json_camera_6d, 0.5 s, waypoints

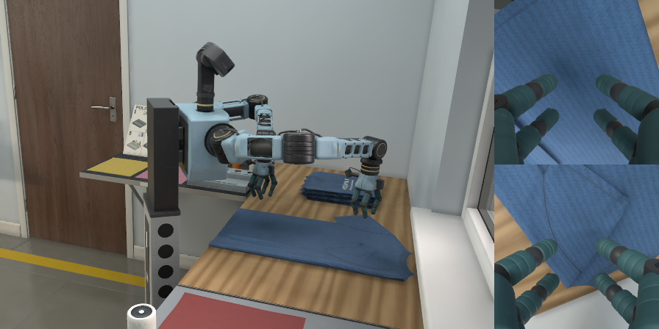R 396 156 1585, -5 96 29, 70 -17 69, 33, tips 19 -24 131, 19 25 132, -19 24 131, -19 -25 131. L 59 113 1841, -4 96 29, 71 -18 68, 32, tips 19 24 131, 19 -24 131, -19 -25 131, -19 25 131. Base. Camera 779, 5 -95 -30
{"right": {"position": [0.396, 0.156, 1.585], "rotation": [-0.712, -0.236, 0.662, 0.701, -0.174, 0.692], "gripper": 0.033, "thumb": [0.019, -0.024, 0.131], "index": [0.019, 0.025, 0.132], "middle": [-0.019, 0.024, 0.131], "ring": [-0.019, -0.025, 0.131]}, "left": {"position": [0.059, 0.113, 1.841], "rotation": [-0.706, -0.236, 0.668, 0.707, -0.179, 0.684], "gripper": 0.032, "thumb": [0.019, 0.024, 0.131], "index": [0.019, -0.024, 0.131], "middle": [-0.019, -0.025, 0.131], "ring": [-0.019, 0.025, 0.131]}, "base": [0.000, 0.000, 0.000]}

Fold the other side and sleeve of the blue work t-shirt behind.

{"right": {"position": [0.395, 0.155, 1.584], "rotation": [-0.712, -0.235, 0.662, 0.701, -0.176, 0.691], "gripper": 0.033, "thumb": [0.019, -0.024, 0.131], "index": [0.019, 0.025, 0.132], "middle": [-0.019, 0.024, 0.131], "ring": [-0.019, -0.025, 0.131]}, "left": {"position": [0.059, 0.113, 1.841], "rotation": [-0.706, -0.236, 0.668, 0.707, -0.180, 0.684], "gripper": 0.032, "thumb": [0.019, 0.024, 0.131], "index": [0.019, -0.025, 0.131], "middle": [-0.019, -0.025, 0.131], "ring": [-0.019, 0.025, 0.131]}, "base": [0.000, 0.002, 0.250]}
